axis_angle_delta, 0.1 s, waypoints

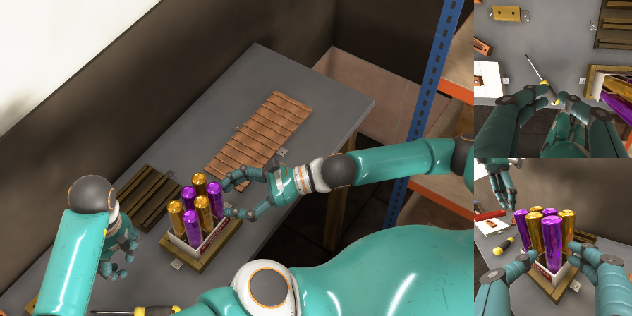R 391 230 116, 14 95 -26, 99 -15 1, 45, tips 0 -32 146, 12 31 147, -12 30 147. L 277 460 158, 0 0 -100, 64 -77 -1, 13, tips 0 16 146, 12 -15 146, -12 -14 147. Base. Camera -278 298 1190, 58 -8 -81, -22 -97 -6

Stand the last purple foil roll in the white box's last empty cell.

right position: -0.9 -6.4 1.9; gripper: 7.0; thumb: 0.0 -1.2 0.0; index: 0.0 1.2 0.0; middle: 0.0 1.3 0.0
left position: 0.0 -0.1 0.0; rotation: 0.67 0.74 0.02 0.7; gripper: 1.4; thumb: 0.0 0.1 0.1; index: 0.0 0.0 0.0; middle: 0.0 0.0 0.0
base: 0.0 0.0 -0.1
